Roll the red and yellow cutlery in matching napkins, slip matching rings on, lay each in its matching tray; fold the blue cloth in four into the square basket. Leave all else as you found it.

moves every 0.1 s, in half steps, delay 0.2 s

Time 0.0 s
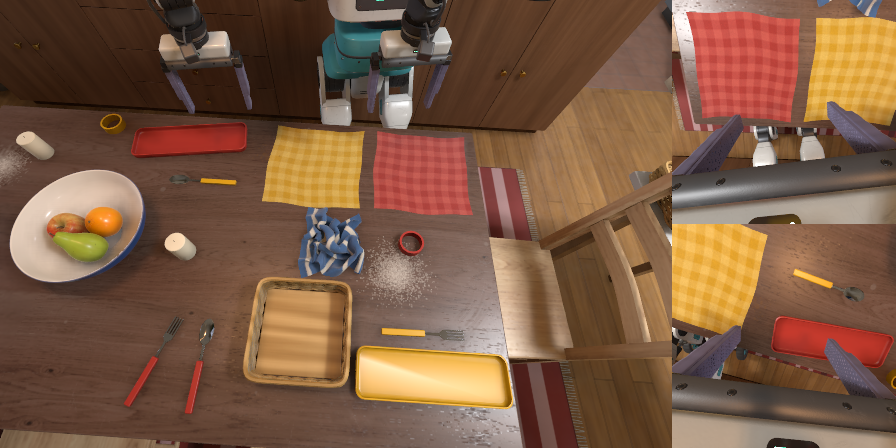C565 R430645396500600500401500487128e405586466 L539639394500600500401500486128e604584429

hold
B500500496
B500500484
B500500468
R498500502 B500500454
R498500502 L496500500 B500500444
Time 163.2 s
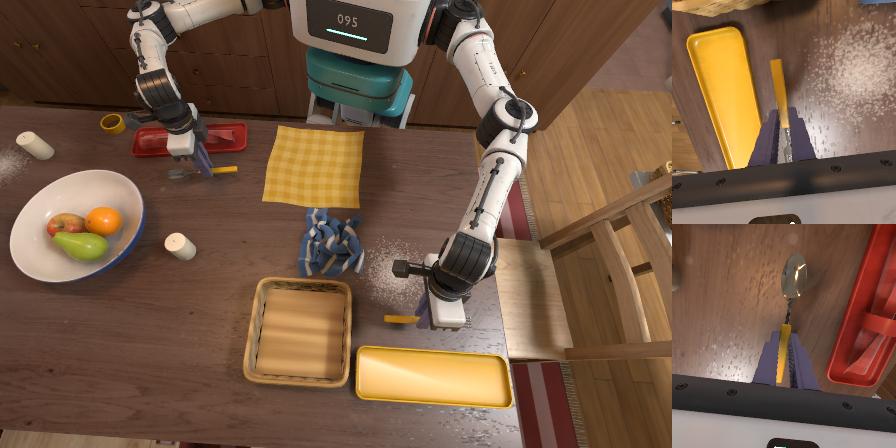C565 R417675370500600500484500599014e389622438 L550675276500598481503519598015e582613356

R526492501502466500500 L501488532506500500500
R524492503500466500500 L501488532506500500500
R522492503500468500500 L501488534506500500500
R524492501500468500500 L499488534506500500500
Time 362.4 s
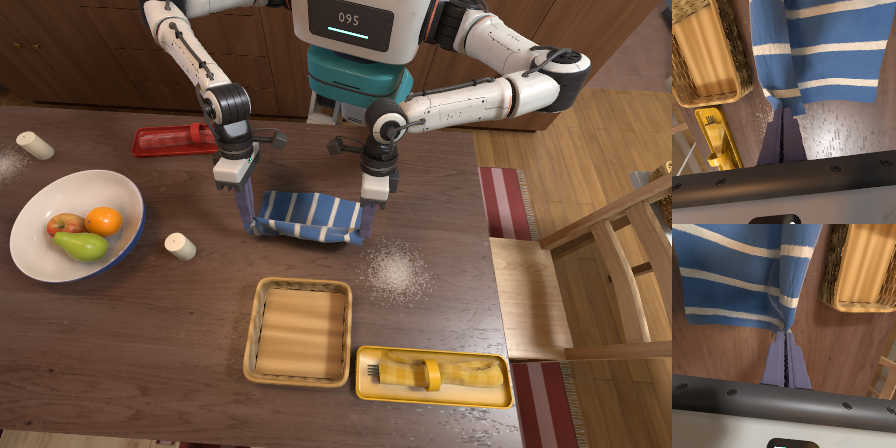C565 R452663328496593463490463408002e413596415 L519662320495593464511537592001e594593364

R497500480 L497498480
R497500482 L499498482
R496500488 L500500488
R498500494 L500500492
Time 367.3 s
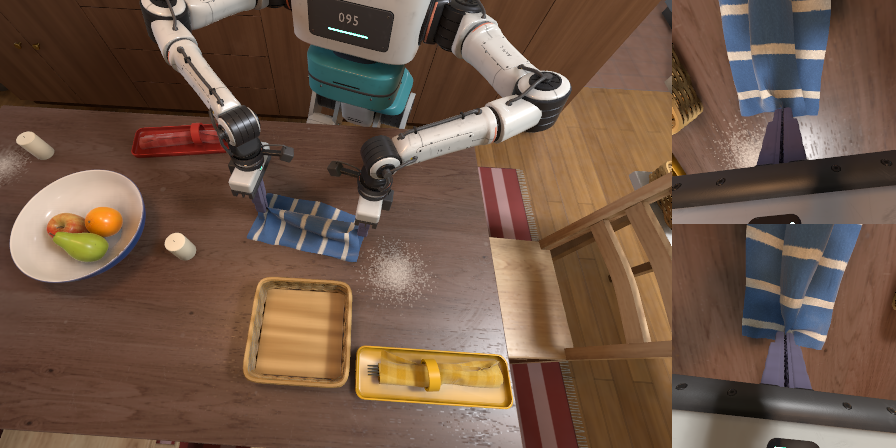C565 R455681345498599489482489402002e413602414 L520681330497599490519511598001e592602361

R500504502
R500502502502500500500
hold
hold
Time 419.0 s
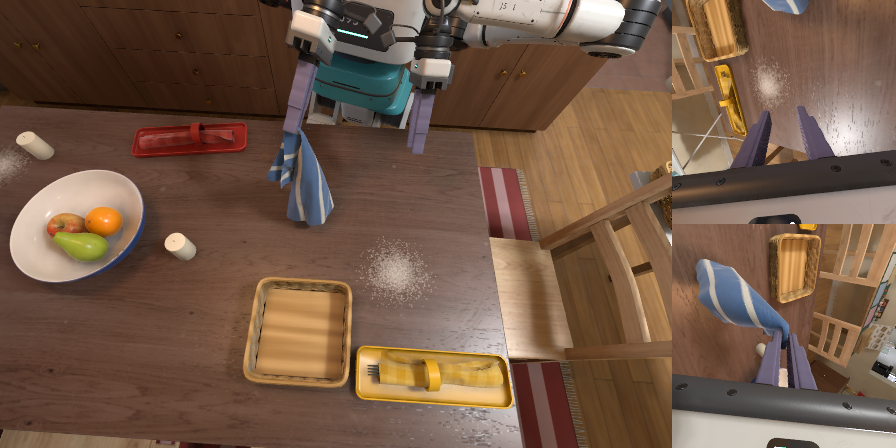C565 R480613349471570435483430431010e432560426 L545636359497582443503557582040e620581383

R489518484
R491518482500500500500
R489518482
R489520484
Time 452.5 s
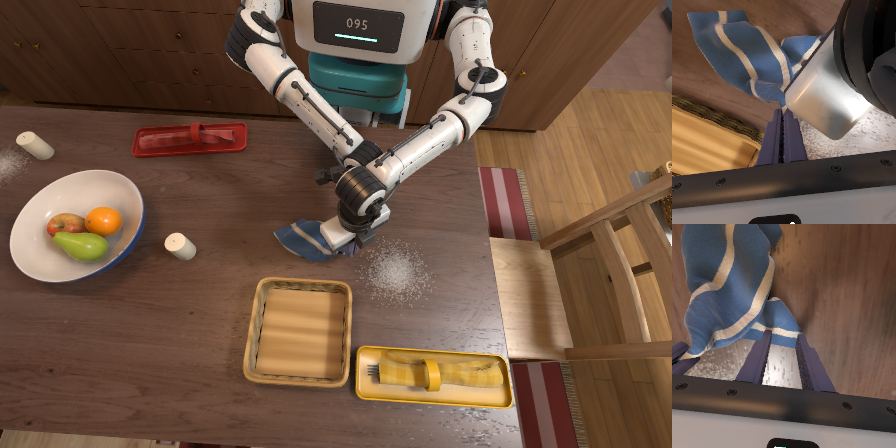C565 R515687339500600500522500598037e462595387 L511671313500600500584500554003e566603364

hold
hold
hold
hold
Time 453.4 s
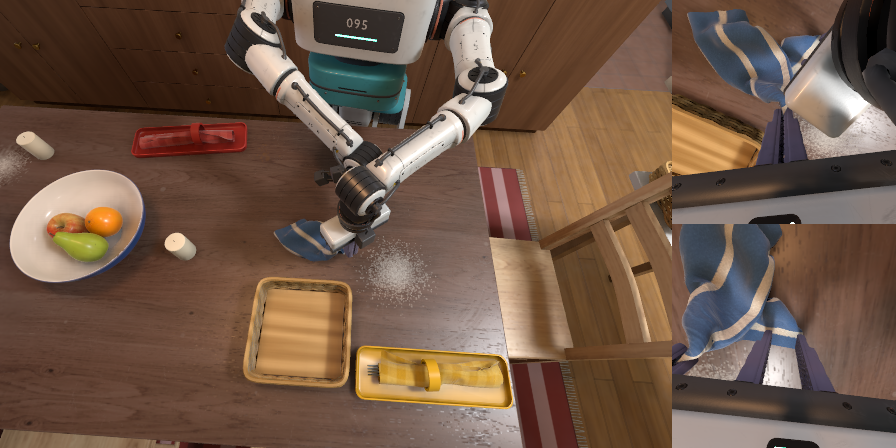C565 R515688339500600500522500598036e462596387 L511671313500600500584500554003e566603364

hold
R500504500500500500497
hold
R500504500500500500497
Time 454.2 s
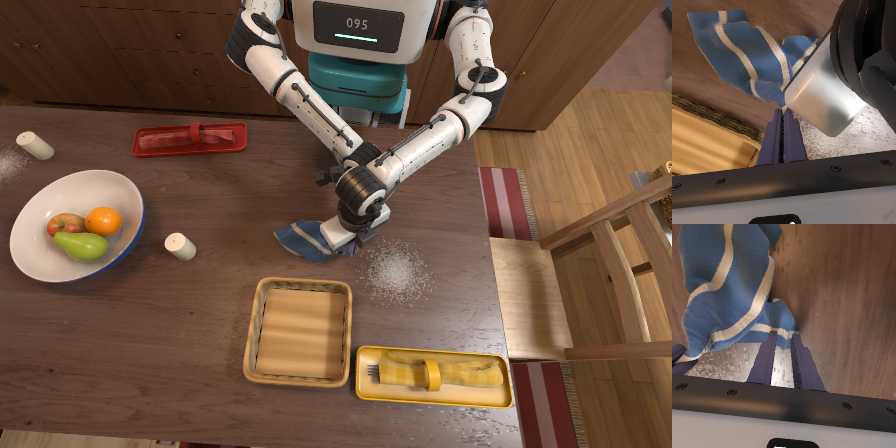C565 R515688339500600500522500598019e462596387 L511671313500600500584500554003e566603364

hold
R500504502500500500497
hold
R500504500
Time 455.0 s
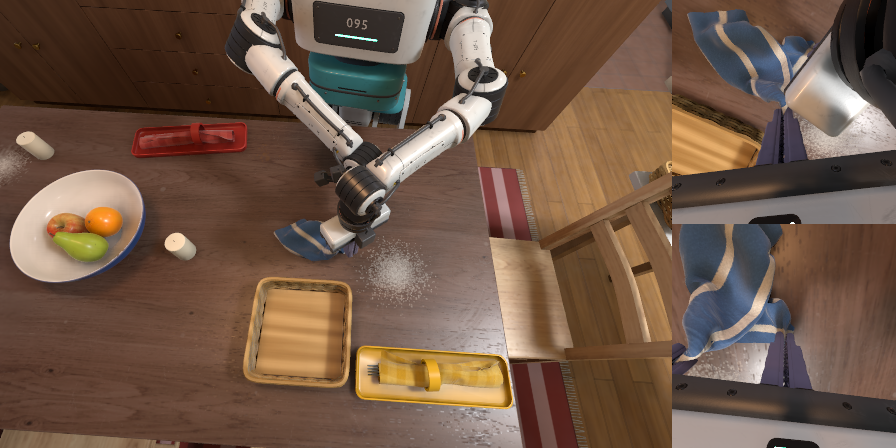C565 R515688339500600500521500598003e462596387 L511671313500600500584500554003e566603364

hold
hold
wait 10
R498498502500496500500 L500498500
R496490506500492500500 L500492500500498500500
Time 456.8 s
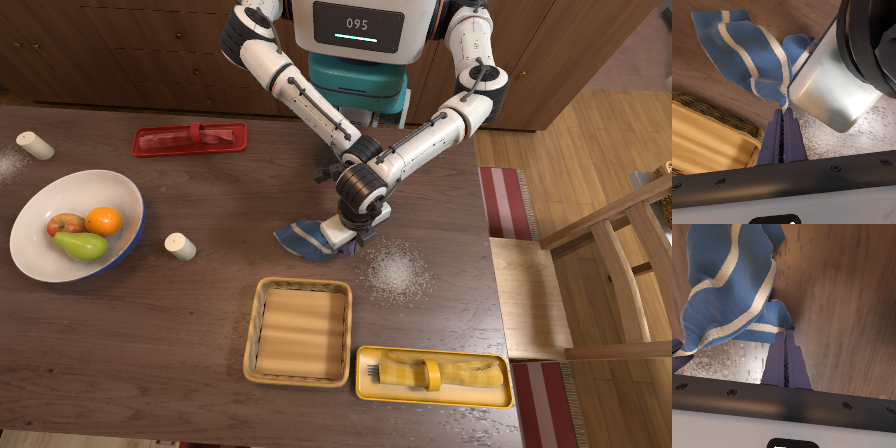C565 R514685341500600499513501599002e460594387 L512669313500600500583500556003e566602364

R485470517502470500500 L502480502500490500500
R487472518502470500500e482478509 L502480504500490500500
R485472517500470502500 L502482504500490500500
R485474517500470502500 L504484504500490500500
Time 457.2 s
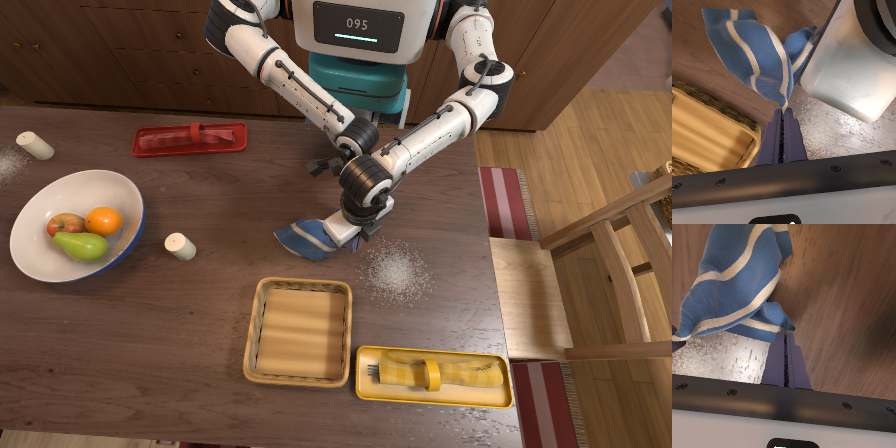C565 R511678345501600500490500600002e454589389 L512664313500600500578500563003e567600365

R485474517500470500500 L502482504500490500500
R487474518502470500500 L502482502500490500500
R487472516502470500500 L504482502500490500500
R487472516500470500500 L504482504502490500500
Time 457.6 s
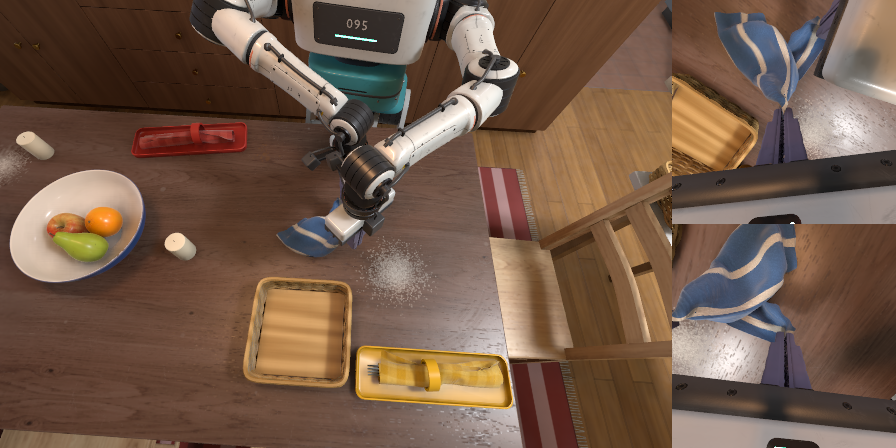C565 R508671349500600500467501594002e449584391 L513660314500600500573500569003e568598365

R485474517500470500500 L502482504502490500500
R485476515500470500500 L502482504500490500500
R486476511500470502500e484486509 L504484504498490500500
R486476509500470502500e486486509 L504484506498490500500
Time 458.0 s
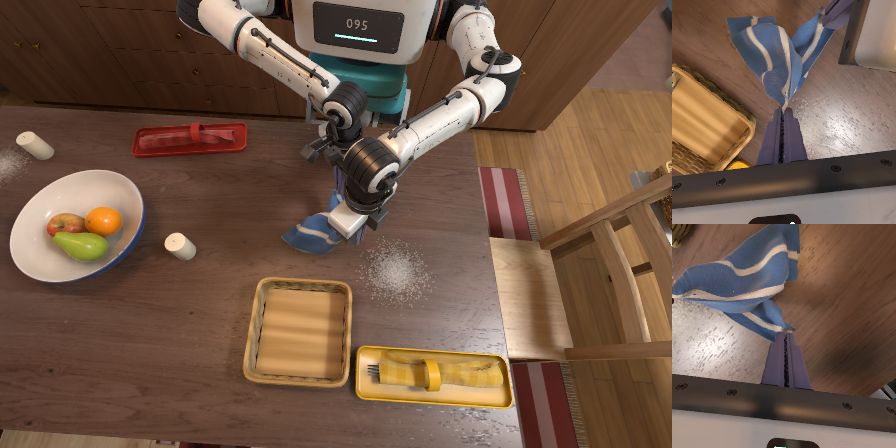C565 R505665352500600500446501584002e444582393 L513656315500600500567500574003e568596365

R486480507500470502500e484490509 L502484508498492500500
R482482505498470502500 L502486508498492500500
R482480503498470502500 L504486506498492500500
R484480503498470502500 L504484506498492502500
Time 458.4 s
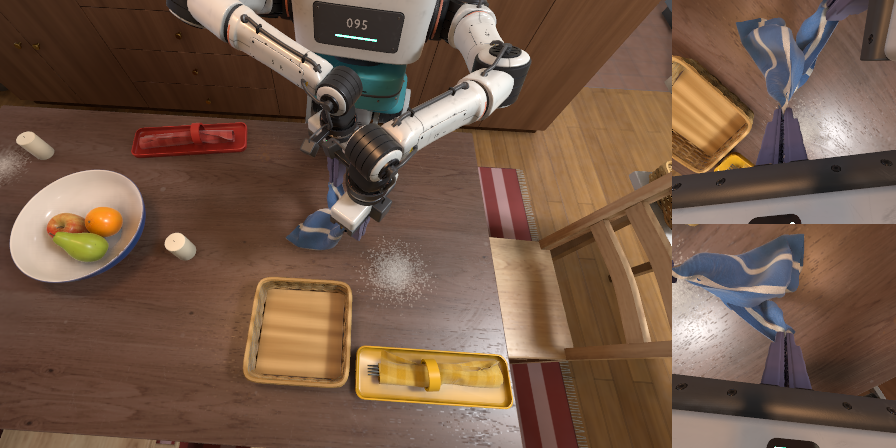C565 R502660354499600499428500569002e440579395 L514652317500600498562501579003e571594366

R484482503498470502500 L504484506498490502500
R484482503498470502500 L504486508498490500500e510482506
R484482503498470502500 L504486508498492500500
R484482505498470502500 L502484508498492500500
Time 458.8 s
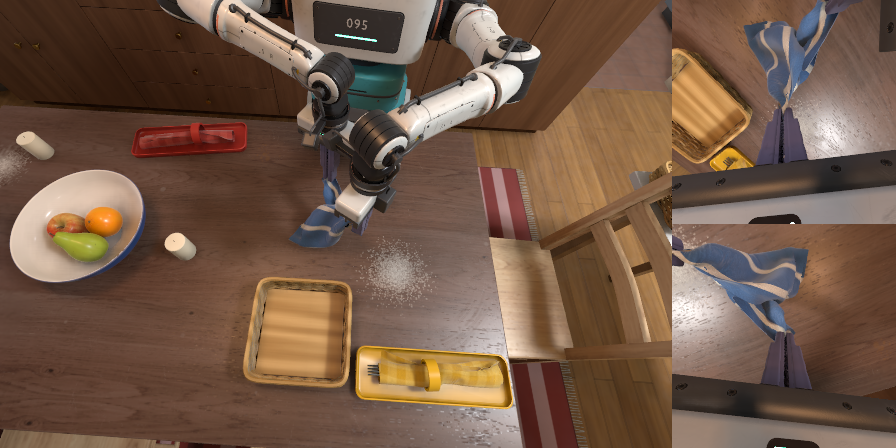C565 R498656355499600497414501550002e436578397 L515649318499600497556503583003e574592366

R484482503498470502500 L502484506498492500500
R484480503498470502500e484492511 L504486506496492500500
R484480503498470502500e481490513 L504486506496490500500
R484482503498470502500 L504484508498490502500
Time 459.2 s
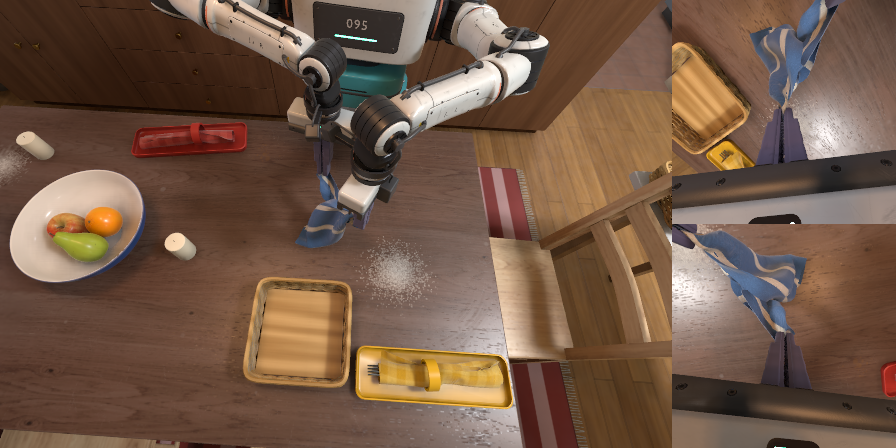C565 R494652356499600494404500529002e432578398 L515646320500600495550505586003e575588367

R484482503498470502500 L504484508498492502500
R484480503498470502500 L504486506498492500500
R484480501496470504500 L502484508496492500500
R484482497496470504500 L502484510494492502500
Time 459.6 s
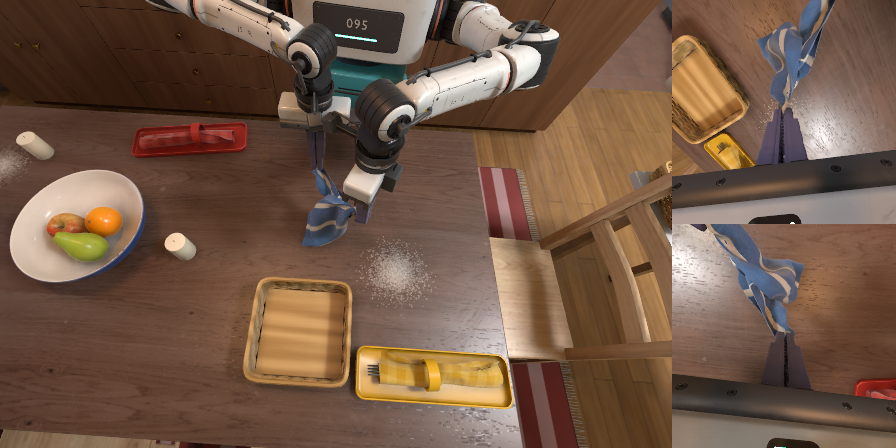C565 R491648357499600492400500505002e428577401 L516642321499600492544508589003e578586368

R484480495494472506500 L504484510494492502500
R484480493492472508500 L504484510494492502500
R484480491492472508500e492490512 L504482510492492502500
R484480491494472506500e489490514 L504482510492492502500
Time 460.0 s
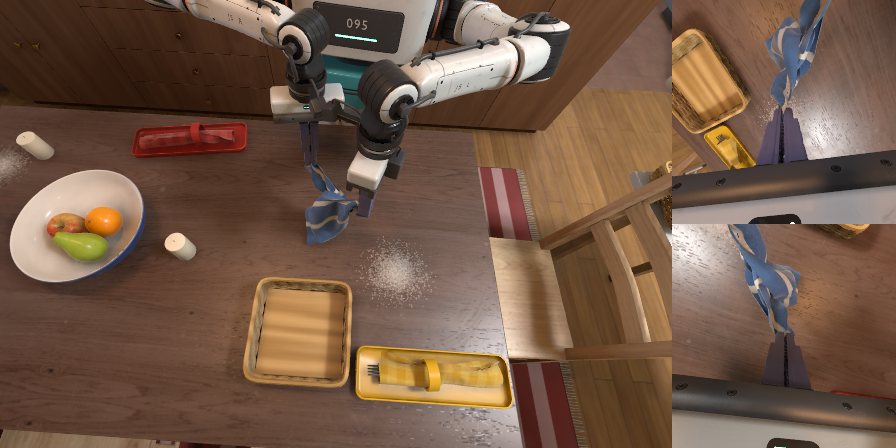C565 R487643356498599487402496483002e424576403 L517639323499599488538512592003e581583369

R484480491492472506500 L504482510492492502500
R484480491492472508500 L504482508492492504500
R486478493492472508500 L504482510492492504500
R486480491492472508500 L504484510492492502500
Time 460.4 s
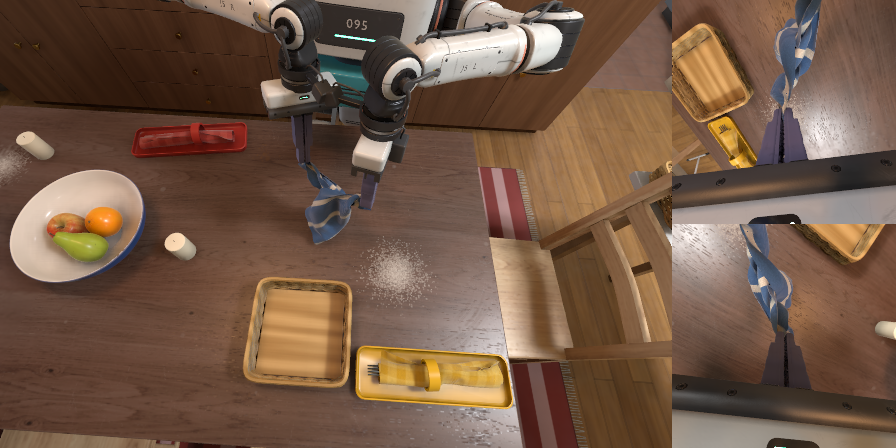C565 R483639354497598481408489462002e422575405 L518635326498598481532519593003e585581371

R484480491492472508500 L502482510492492502500
R484480491494472506500 L504482510492492502500
R486480491492472506500 L504482510492492502500
R486480493492472508500 L504484510492492502500
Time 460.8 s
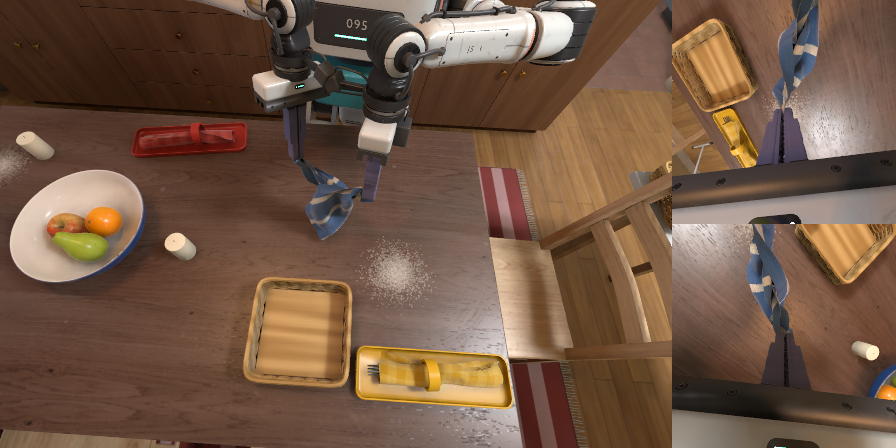C565 R480634352496596474419482444002e419574408 L518631328498597474526526593003e588578373

R486480493492474508500 L504486508492492502500e510482512
R488484494494476506500 L504486508494494502500
R492490496496484504500 L502490506496496500500
R496494498498490502500 L500494504496498500500
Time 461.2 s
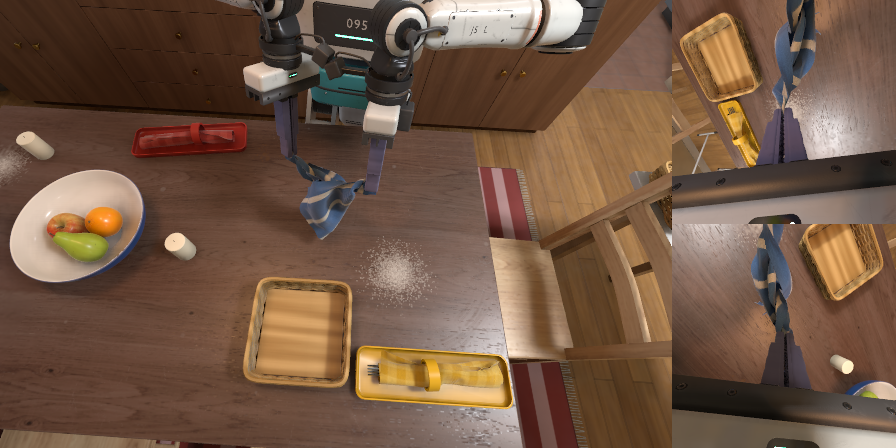C565 R477630351498594467434474430002e415575410 L519627330498595468520532593003e591575375

R498496498 L500498502498498500500
hold
hold
L500500500
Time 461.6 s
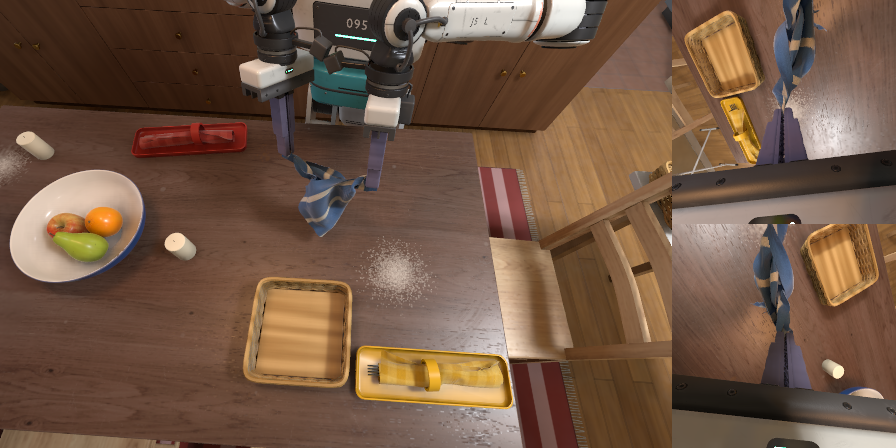C565 R476628350499594466439472426002e413575411 L519626331499594466518534592003e591573376

hold
hold
hold
hold
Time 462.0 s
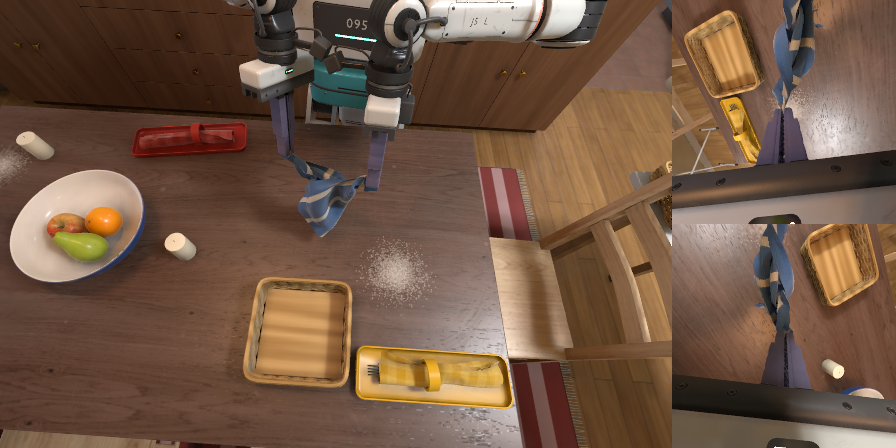C565 R476628350499594466439472426002e413575411 L519626331499594466518534592003e591573376

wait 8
R498498498498496502500 L502498500498500502500
R494494496496494504500 L502496502
R490488492494490506500e498492510 L502490504494498502500
R486484487492484510500 L504486504490496502500
R485480485490480512500 L506482506488494504500
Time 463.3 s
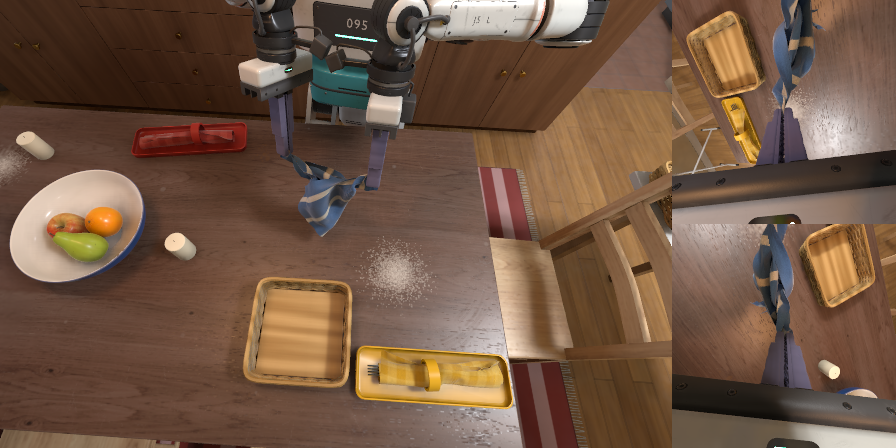C565 R476627349498593464442469424002e413575412 L520625331498593464517535592003e592573377

R485480483487478514500 L506482508488494504500
R483480483487478514500 L506482506488496504500
R481478483487478514500 L506482506488496504500
R483476481487478514500 L506482506488494504500
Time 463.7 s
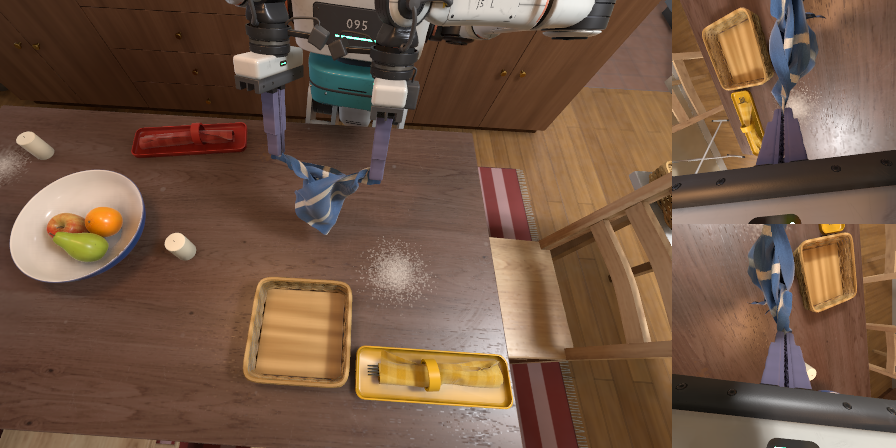C565 R472623346496590456458458420002e412574414 L521621332497590456513544589003e595571379

R483478481487478514500 L506482506486494503500
R483478483487478514500 L506482508486494501500
R485478483487478514500 L506482508488494502500
R485480483488480512500 L506484506490496504500
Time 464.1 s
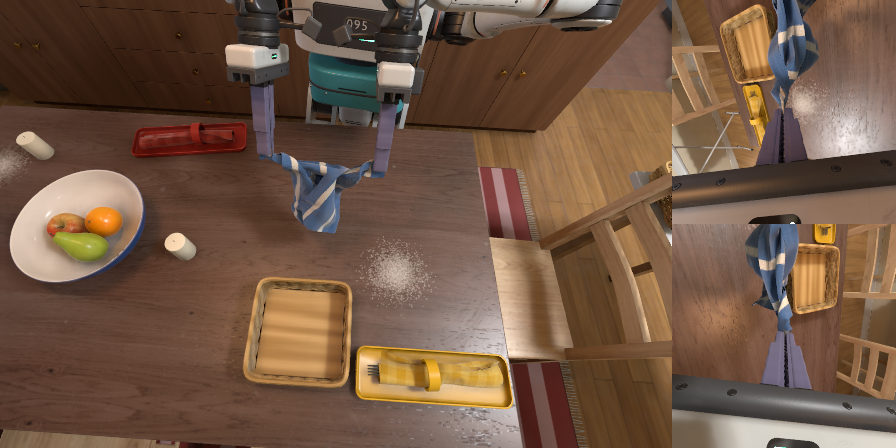C565 R468618342495585447477447418002e409575416 L522617334497584446508554584003e598569381

R487482485490482510500 L506486504490496504500
R490488490494486508500 L504490504
R494492494496492506500 L502494502496498500500
L502498500
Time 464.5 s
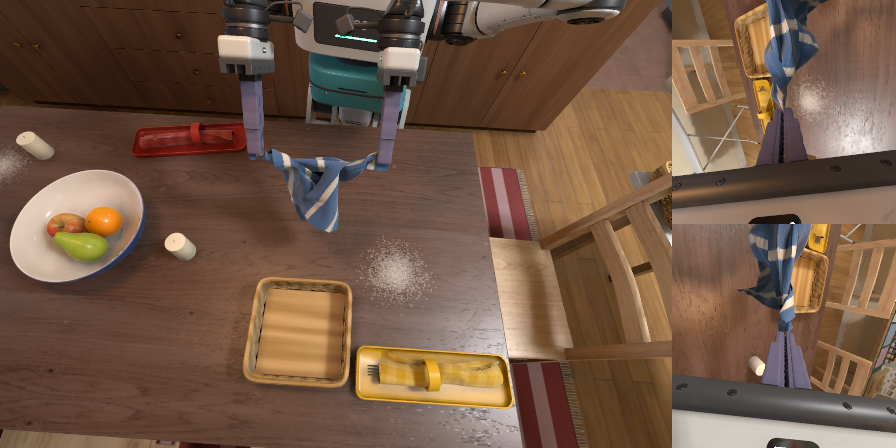C565 R465614338497580439494439421002e405576419 L523614335497580440504561579003e600567384

hold
hold
hold
hold
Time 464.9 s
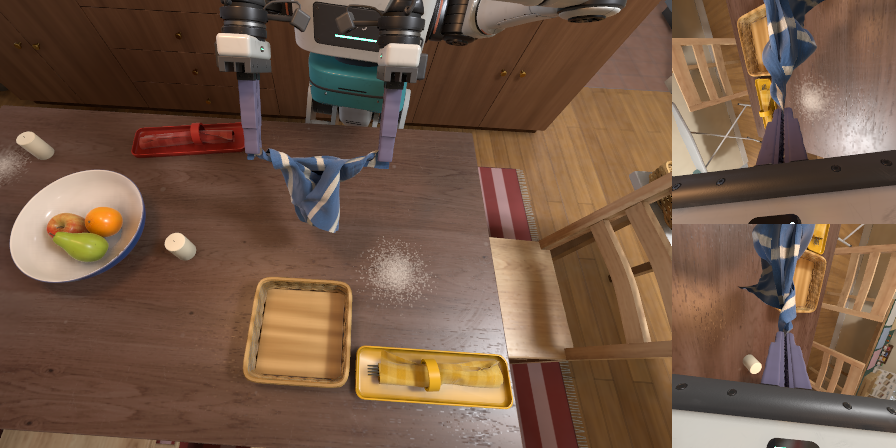C565 R465613338497579438496438421002e405576419 L523613335497579438504562579003e600567384

hold
hold
hold
hold
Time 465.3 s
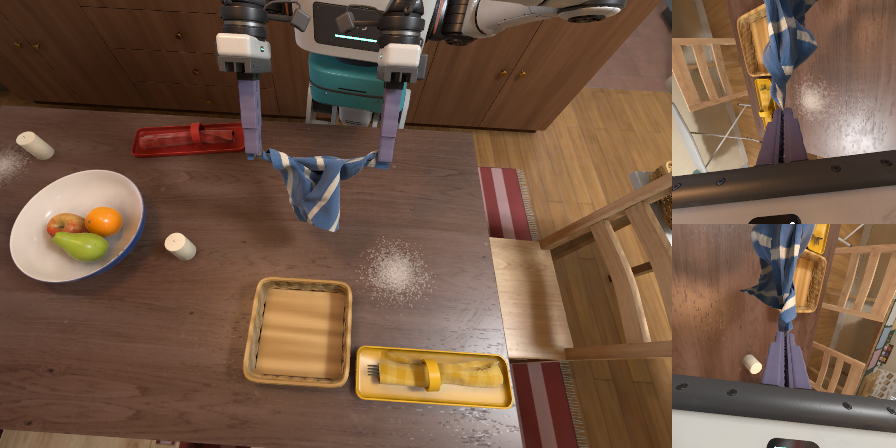C565 R465613338497579438496438421002e405576419 L523613335497579439504561579003e600567384

hold
hold
hold
hold
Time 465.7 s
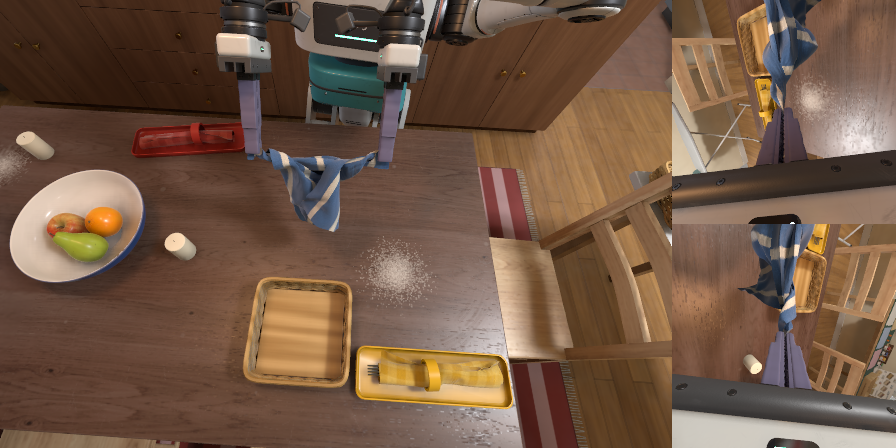C565 R465613338497579438496438421002e405576419 L523613335497579439504561579003e600567384

R502504500502498498500 L500496500e500492506
R504508500502496494500 L498492502
R508514502504494488500 L496484504498500500500
R514520503507490482500e484518505 L494478504
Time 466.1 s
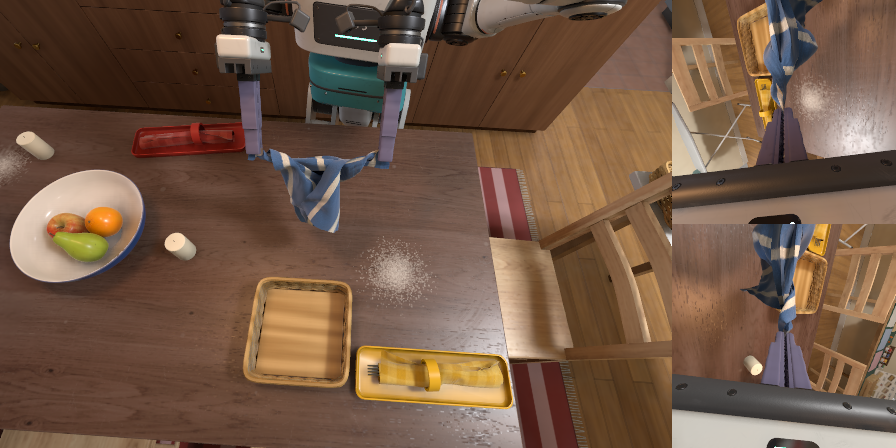C565 R465614338499579439496439421002e405576419 L523613335497579439504561579003e600566385

R518524501509488478500 L494474504
R520526501511486476500 L494474504498500500500
R522528503511486476500 L492474504
R522526503511488476500 L492472504
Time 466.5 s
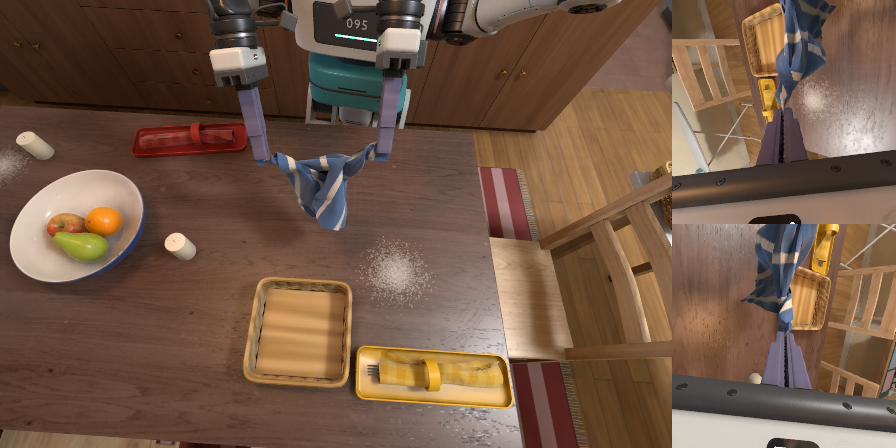C565 R468619338514582444494445417002e401581420 L522608336497578438504562578003e598564386

R522526503511486476500 L492470504498500500500
R520526503511486476500 L494472504
R520524503509486476500 L494472504498500500500
R520524503509488476510 L492472504
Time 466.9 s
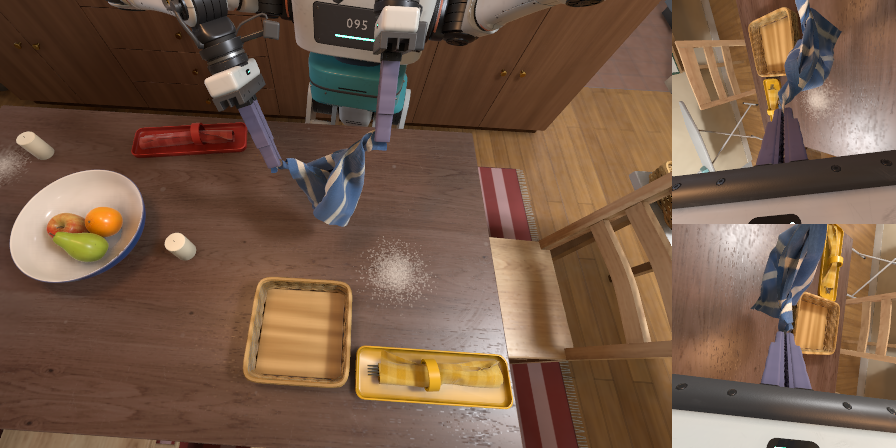C565 R473625339535582454494453412002e397588420 L520602337497577437504563577003e596562387

R518524503511488476507 L492472504
R516524503509488478530 L494474504498500500500
R512522502507490480500 L494476502
R506518502507492480536 L494478502e492488510
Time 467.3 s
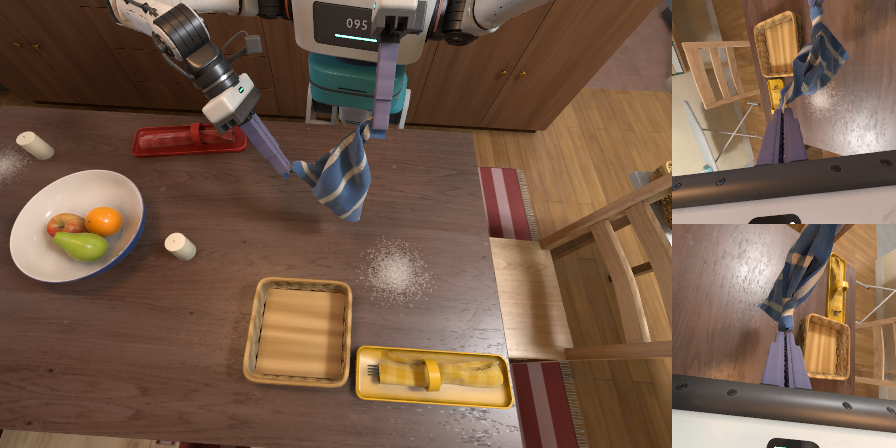C565 R477630340553577465495461408009e395597419 L519595338497577436504564577003e594560388

R494516504507492482500 L494482500
R484510505507494484532 L494484500
R472504507507496484500 L494484500
R462500508507496486500e487514518 L494486500
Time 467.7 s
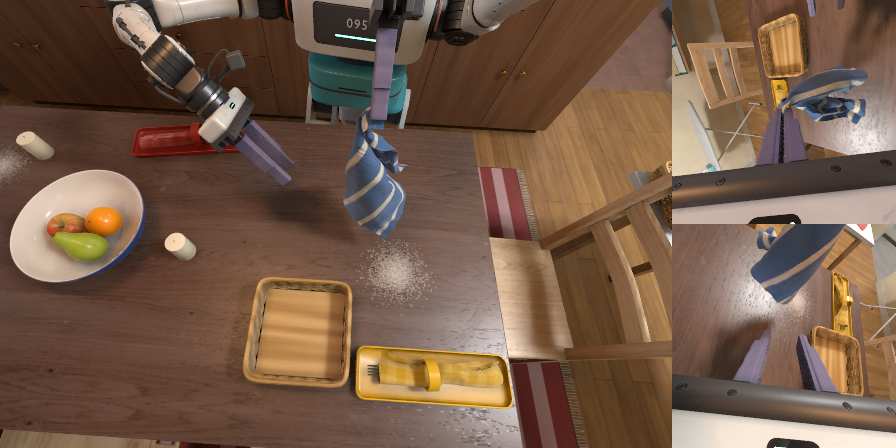C565 R477634340566570472496466406049e393604420 L517591338497577436504564577003e592558390

R458498510506496488500e487510520 L496488500
R462496510506496488500e492512512 L498488500
R472498505504496492500e496508506 L498492500
R484500503504498496500 L498496500
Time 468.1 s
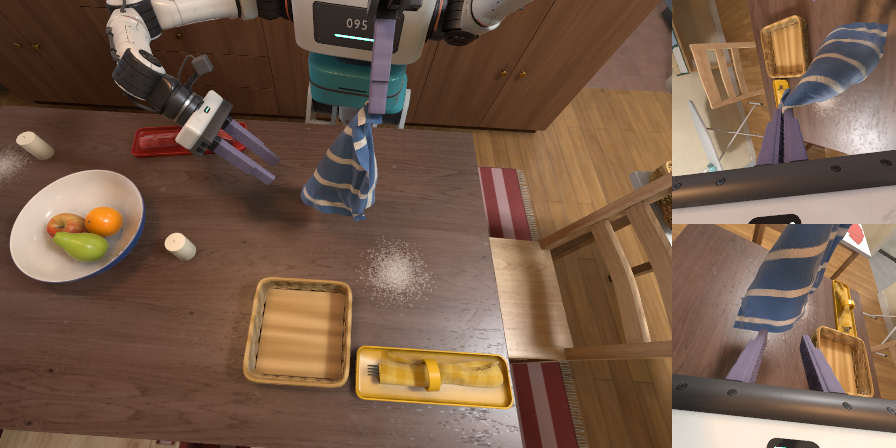C565 R469634342574564478495472404050e390608424 L516588338497577436504564576003e590557390

R494500502502500498500
hold
hold
hold
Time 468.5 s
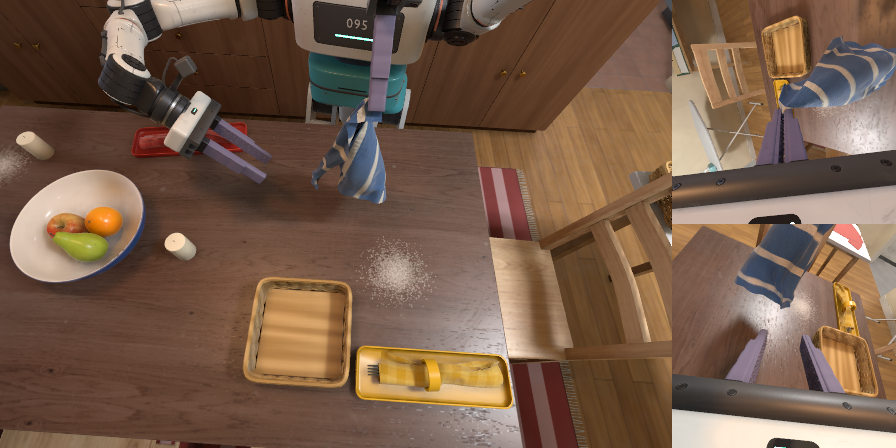C565 R466633343576562480496474404050e389609425 L516587338497577436504564576003e590556390

hold
hold
hold
hold
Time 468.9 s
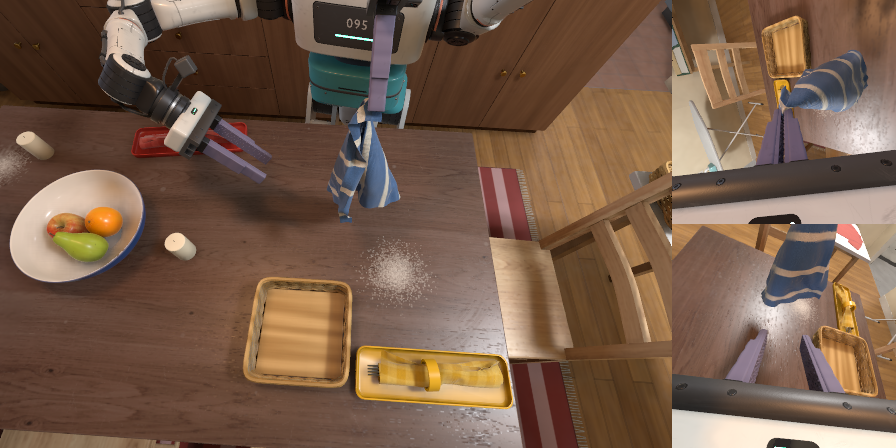C565 R466633343576562480496474404050e389609425 L516587338497576436504564576003e590556391

hold
hold
hold
hold
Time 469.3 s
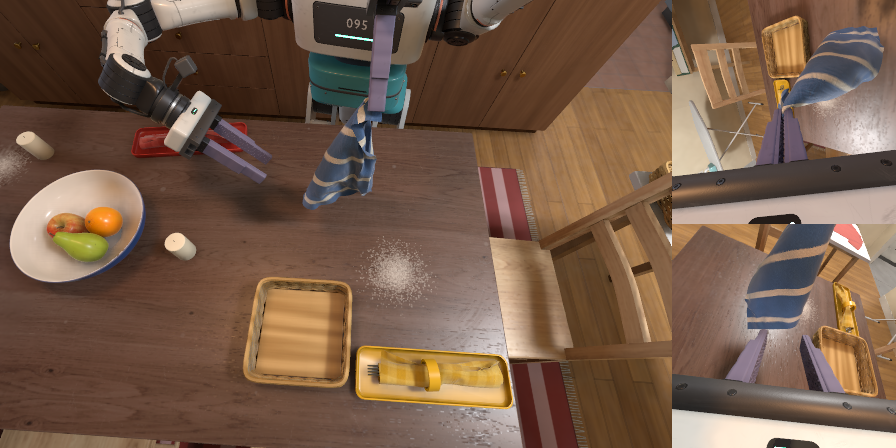C565 R466633343576562480496474404050e389609425 L516587338497576436504564576003e590556390

hold
hold
hold
hold
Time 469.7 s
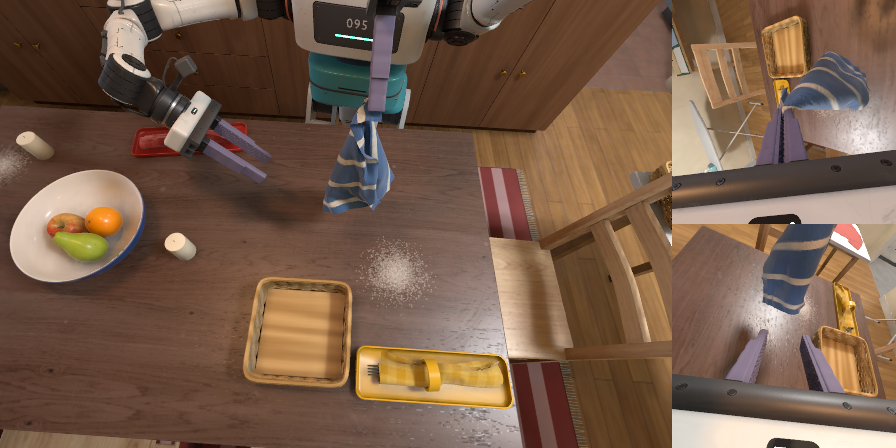C565 R466633343576562480496474404050e389609425 L516587338497577436504564576003e590556390

hold
hold
hold
hold
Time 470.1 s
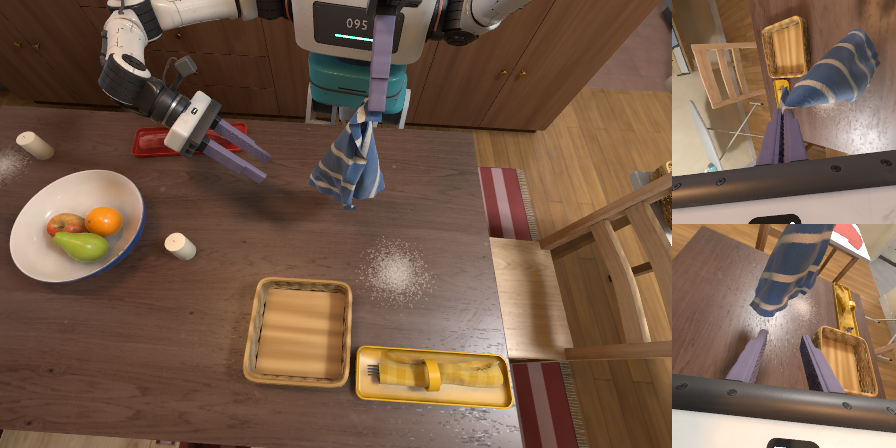C565 R466633343576562480496474404050e389609425 L516587338497577436504564576003e590556390

hold
hold
hold
hold
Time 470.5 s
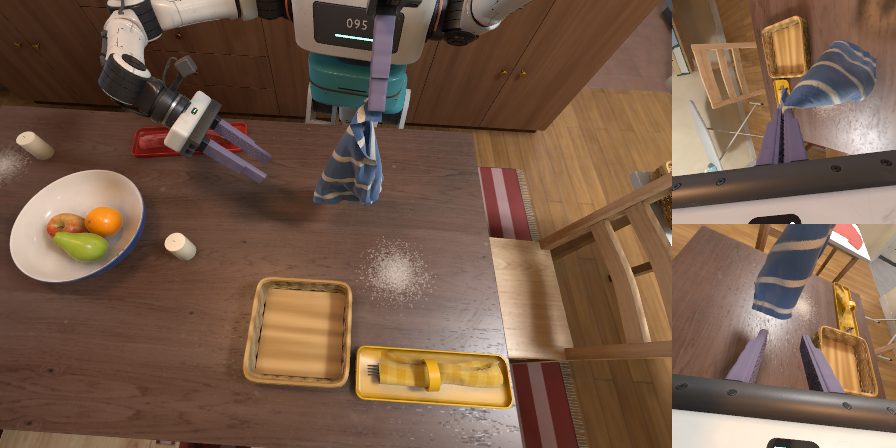C565 R466633343576562480496474404050e389609425 L516587338497577436504564576003e590556390

hold
hold
hold
hold
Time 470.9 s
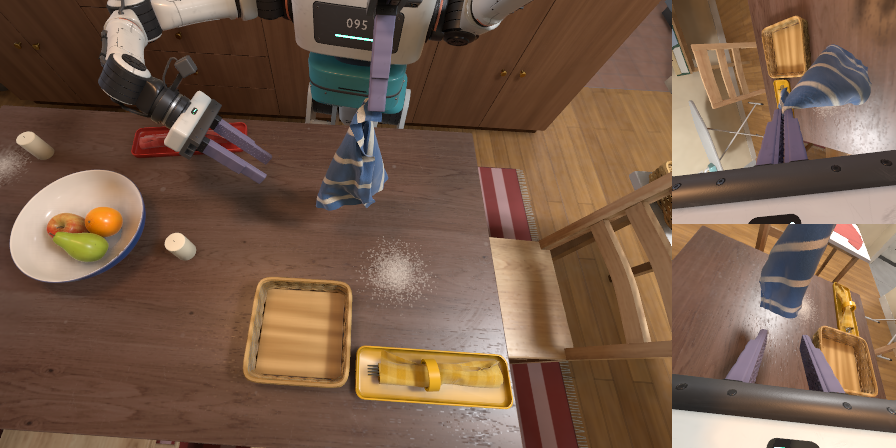C565 R466633343576562480496474404050e389609425 L516587338497577436504564576003e590556390

hold
hold
hold
hold
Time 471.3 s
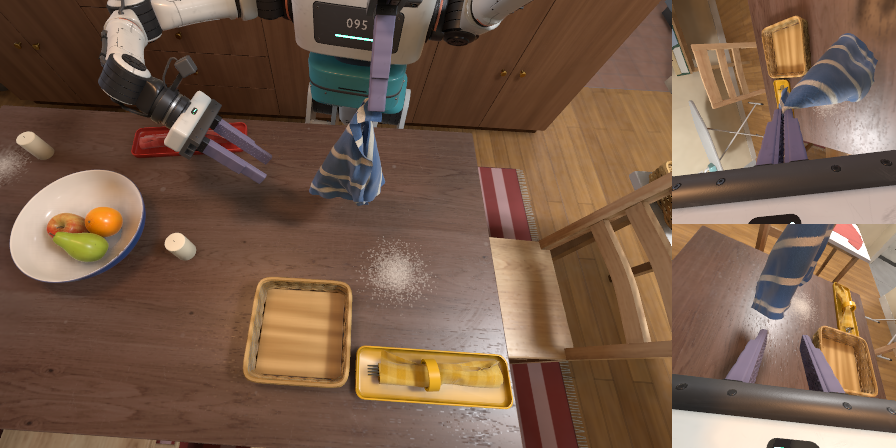C565 R466633343576562480496474404050e389609425 L516587338497577436504564576003e590556390

hold
hold
hold
hold
